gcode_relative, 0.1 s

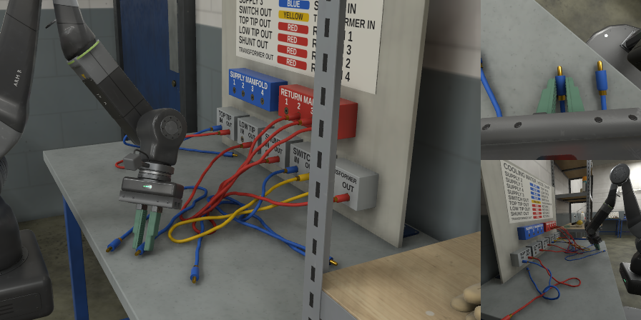R 331 -208 17, -32 -32 -89, -71 70 0, 13. Base. Camera 60 -1128 498, 44 84 -31, 89 -46 1

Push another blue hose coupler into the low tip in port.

G91 G1 X6.7 Y7.8 Z9.4 A0.0 B0.0 C2.4 S0.3
